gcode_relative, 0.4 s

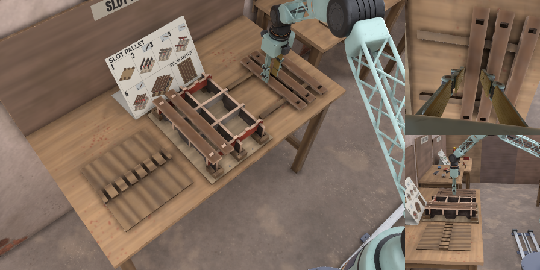R 924 -402 863, 0 0 -100, -1 -100 0, 51. Base. Camera 185 649 2171, 43 -37 -83, -64 -76 1

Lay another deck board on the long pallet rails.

G91 G1 X0.0 Y-0.5 Z-18.0
